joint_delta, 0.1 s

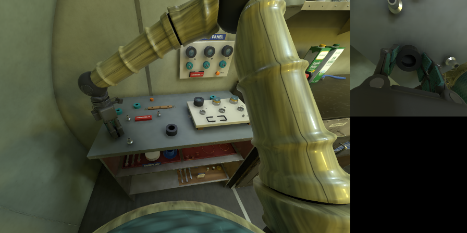R joints 132 2 63 105 -49 -61 136, 557 220 29, 0 1 -100, -81 -58 0, 55. Torso joints 399. Base. Head -8 40. Camera 134 -12 437, 76 -11 -64, -14 -99 0

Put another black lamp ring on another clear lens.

R501501501500501499499495 B500500500
